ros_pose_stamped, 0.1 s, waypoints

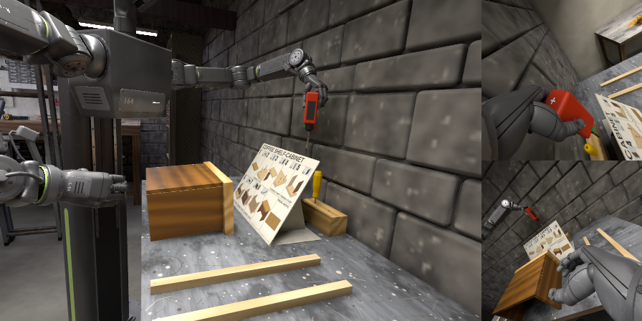R 283 -278 249, -47 85 -22, 88 45 -13, 30, tips 12 18 104, 18 61 105, 3 61 106, -10 62 102, -23 63 92. L 600 312 432, -2 -11 -99, -87 50 -4, 31, tips 34 -19 102, 17 -67 105, 4 -58 103, -9 -36 47, -18 -35 42. Base. Camera 740 -671 406, -37 91 -19, 92 39 5
right_pose: {position: {x: 0.2832, y: -0.2782, z: 0.2486}, orientation: {x: -0.442, y: -0.645, z: -0.280, w: 0.557}}
right_gripper: {position: 0.0297}
right_thumb: {thumb_x: 0.0124, thumb_y: 0.0183, thumb_z: 0.1045}
right_index: {index_x: 0.0178, index_y: 0.0605, index_z: 0.1053}
right_middle: {middle_x: 0.0032, middle_y: 0.0606, middle_z: 0.1056}
right_ring: {ring_x: -0.0105, ring_y: 0.0616, ring_z: 0.1021}
right_little: {little_x: -0.0230, little_y: 0.0632, little_z: 0.0917}
left_pose: {position: {x: 0.6004, y: 0.3124, z: 0.4325}, orientation: {x: 0.499, y: -0.865, z: 0.043, w: 0.034}}
left_gripper: {position: 0.0311}
left_thumb: {thumb_x: 0.0339, thumb_y: -0.0187, thumb_z: 0.1024}
left_index: {index_x: 0.0167, index_y: -0.0668, index_z: 0.1049}
left_middle: {middle_x: 0.0036, middle_y: -0.0578, middle_z: 0.1035}
left_ring: {ring_x: -0.0089, ring_y: -0.0360, ring_z: 0.0469}
left_little: {little_x: -0.0182, little_y: -0.0347, little_z: 0.0425}
base: {forward: 0.0000, left: 0.0000, turn_left: 0.000}

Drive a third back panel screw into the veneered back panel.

right_pose: {position: {x: 0.2830, y: -0.2790, z: 0.2484}, orientation: {x: -0.440, y: -0.650, z: -0.282, w: 0.552}}
right_gripper: {position: 0.0307}
right_thumb: {thumb_x: 0.0125, thumb_y: 0.0182, thumb_z: 0.1045}
right_index: {index_x: 0.0174, index_y: 0.0612, index_z: 0.1056}
right_middle: {middle_x: 0.0034, middle_y: 0.0613, middle_z: 0.1057}
right_ring: {ring_x: -0.0105, ring_y: 0.0625, ring_z: 0.1021}
left_pose: {position: {x: 0.6150, y: 0.3259, z: 0.3970}, orientation: {x: 0.547, y: -0.835, z: 0.049, w: 0.031}}
left_gripper: {position: 0.0173}
left_thumb: {thumb_x: 0.0282, thumb_y: -0.0489, thumb_z: 0.0913}
left_index: {index_x: 0.0181, index_y: -0.0507, index_z: 0.1019}
left_middle: {middle_x: 0.0040, middle_y: -0.0474, middle_z: 0.0989}
left_ring: {ring_x: -0.0081, ring_y: -0.0353, ring_z: 0.0474}
left_little: {little_x: -0.0178, little_y: -0.0347, little_z: 0.0426}
base: {forward: 0.0006, left: 0.0000, turn_left: -0.001}
